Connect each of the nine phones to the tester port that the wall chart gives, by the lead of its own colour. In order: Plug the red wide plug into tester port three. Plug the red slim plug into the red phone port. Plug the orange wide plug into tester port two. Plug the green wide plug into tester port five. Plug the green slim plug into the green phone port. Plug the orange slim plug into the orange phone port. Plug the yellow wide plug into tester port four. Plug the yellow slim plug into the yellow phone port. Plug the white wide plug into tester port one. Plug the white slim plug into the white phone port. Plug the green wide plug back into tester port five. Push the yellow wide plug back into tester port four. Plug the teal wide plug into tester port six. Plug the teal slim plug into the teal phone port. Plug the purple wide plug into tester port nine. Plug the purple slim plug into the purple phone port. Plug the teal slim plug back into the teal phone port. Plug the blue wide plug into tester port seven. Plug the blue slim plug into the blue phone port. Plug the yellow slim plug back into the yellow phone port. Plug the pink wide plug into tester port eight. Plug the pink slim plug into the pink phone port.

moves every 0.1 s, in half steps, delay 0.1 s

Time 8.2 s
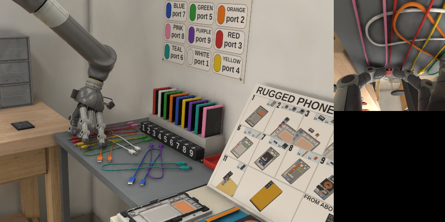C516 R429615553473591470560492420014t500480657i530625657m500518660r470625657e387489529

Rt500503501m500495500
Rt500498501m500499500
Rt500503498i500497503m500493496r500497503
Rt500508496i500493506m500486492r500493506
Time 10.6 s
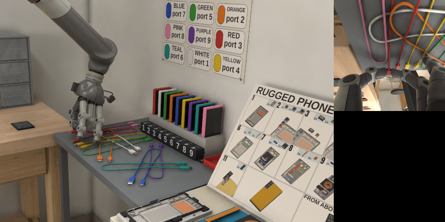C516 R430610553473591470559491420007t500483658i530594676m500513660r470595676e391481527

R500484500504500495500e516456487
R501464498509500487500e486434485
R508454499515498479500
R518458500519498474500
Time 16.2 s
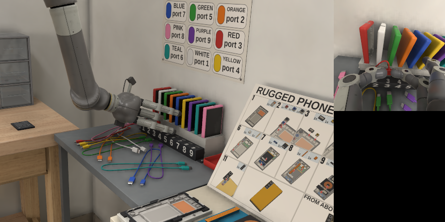C516 R497599564579538547556486418007t500483658i530595676m500513660r470595676e417478520

hold
hold
hold
R500502500
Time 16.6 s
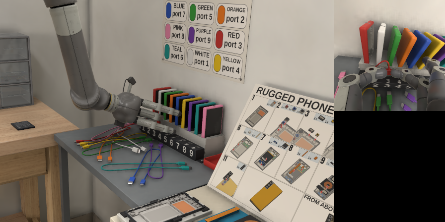C516 R497599564579538547556486418007t500483658i530595676m500513660r470595676e417478520

R502506501
R502506501
R502506501
R503506503
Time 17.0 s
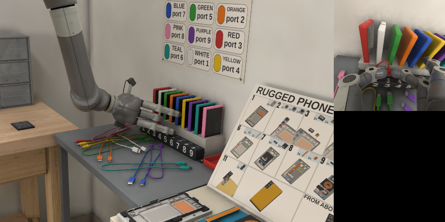C516 R498600564579538547556486418007t500483658i530595676m500513660r470595676e417479520

R503506503
hold
hold
hold
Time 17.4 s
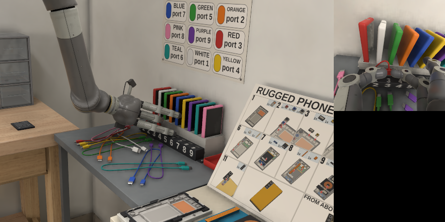C516 R498601564580538547555486418007t500483658i530596675m500513660r470595676e417480520

hold
R503502500
R503504500t500515491i500499501m500476485
R503506500t500516490m500475484
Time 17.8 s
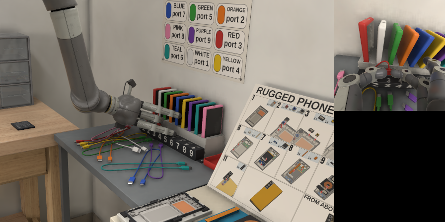C516 R498601564580538547555486418007t500483658i530596675m500513660r470595676e417480520

R503508500i500498501
R503508500t500517490m500475484
R503512500
R503514500
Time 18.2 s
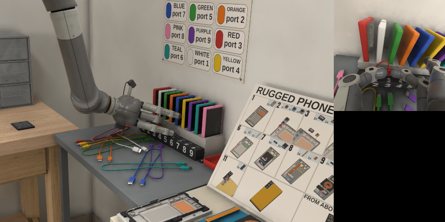C516 R498601564580538547555486418007t500482658i530597675m500513660r470595676e418481520

R503516500
R503516500
hold
hold
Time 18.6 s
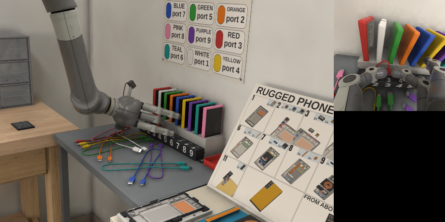C516 R498602564580538547555486418007t500483658i530597675m500513660r470595676e418481520

hold
Rt500516490i500499501m500475484r500501500
R502510501t500511493i500505498m500483489r500508496
Rt500503498i500514493m500495497r500515492
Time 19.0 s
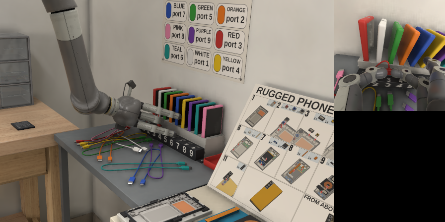C516 R498602564580538547555486418007t500483658i530597675m500513660r470595676e418481520

Rt500499500i500522487m500503500r500520488
Rt500498500i500520487m500503500r500516489
R500502500i500513490m500503500r500515488
R500490500i500507494r500510492
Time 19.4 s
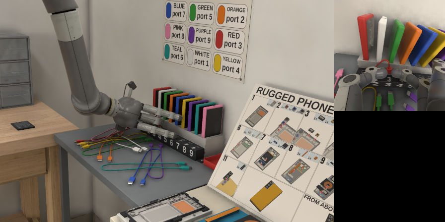C516 R498603564579538547556486418009t500483658i530617664m500515660r470614665e418482520

R501480498502502501500i500504496
R506482500503502505500r500503498
R510490503504504511500i500502498
R516494506504504511500i500505496
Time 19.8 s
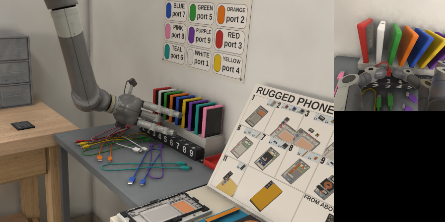C516 R498600564579539547555488417012t500481658i530622660m500517660r470625657e418478520

R515496507502504510500
R507498504502502507500i500502498
hold
hold
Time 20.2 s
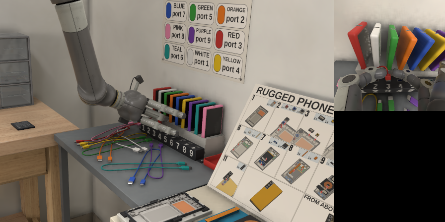C516 R501599566577544546553494416012t500481658i530625656m500517660r470625657e421475518

R500500500
hold
hold
R503500503t500503500m500496500
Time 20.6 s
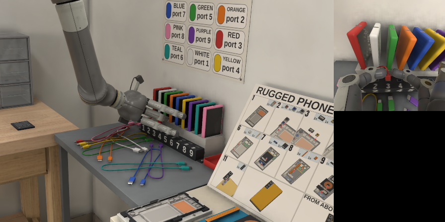C516 R501599566577544546554494416012t500481658i530625657m500517660r470625657e421475518

R503500505t500502499i500499501m500497499
Rt500507497i500495505m500490495r500497503
R502502501t500501499i500499500m500497499r500499500
R502504501t500505497i500497503m500492496r500497502
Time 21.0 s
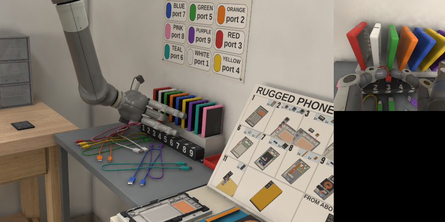C516 R502599566577544546554494416005t500484657i530623658m500513659r470624657e421476518

R500506500t500499501i500503498m500501502r500502498
R500508497t500501500i500498502m500498500r500498502
R498510496t500503499i500495505m500496499r500493506
R498510496t500503499i500492506m500496499
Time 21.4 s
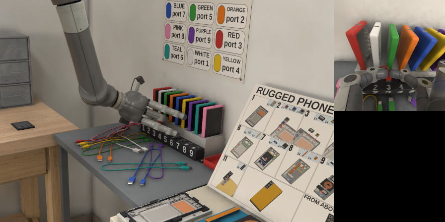C516 R502600566577544546554494416001t500485657i530623659m500510658r470623658e421476518

R498514496t500502500i500492506m500498500r500492506
R497516495t500501500m500499500r500492506
R498518496i500499500m500500501
R500520497499500502500t500501501i500502498r500497502
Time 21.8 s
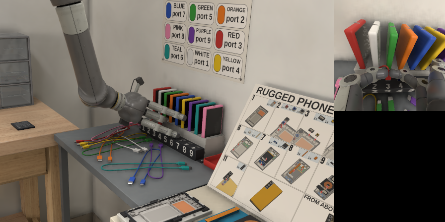C516 R501601566578543546553494416001t500485657i530614666m500509658r470613666e421477518

R500522497t500500501i500504497m500501501r500501499
Ri500505496r500504497
Ri500506495r500506496
Ri500505496r500506496
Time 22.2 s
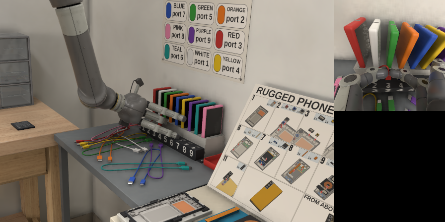C516 R501602566578543546553493416001t500485657i530616665m500510659r470612667e421478518

Ri500505496r500505496
Ri500505496m500501501r500505496
R500508497t500499501i500504497m500502501r500505496
R500502500t500497501i500503497m500504501r500502498
